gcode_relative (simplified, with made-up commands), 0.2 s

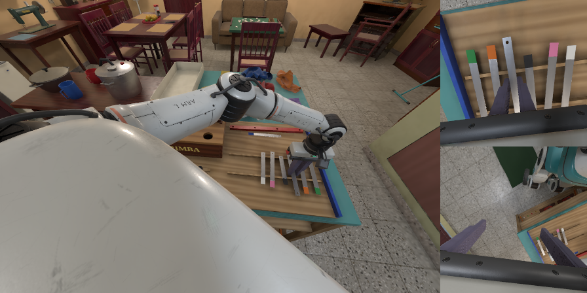R 303 -319 496, 0 0 -100, 0 100 0, 128. L 554 20 33, 0 0 -100, -59 81 0, 17. Base. Head 42 52. Camera 126 50 582, 46 41 -78, 67 -74 0

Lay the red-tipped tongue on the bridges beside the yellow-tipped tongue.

T2 G91 G1 X-0.3 Y0.4 Z5.5 A0.0 B0.0 C0.0 S0.0
